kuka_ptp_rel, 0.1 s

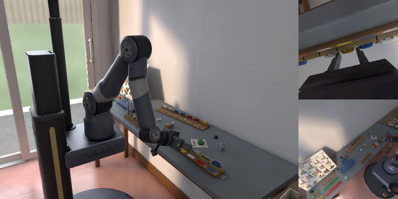R joints 73 48 114 97 59 20, 355 -309 44, 89 0 -46, 0 100 0, 49. Torso joints 413. Base. Camera -295 -988 570, 52 79 -32, 84 -54 2

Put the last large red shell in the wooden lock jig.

GRIP(49.3)
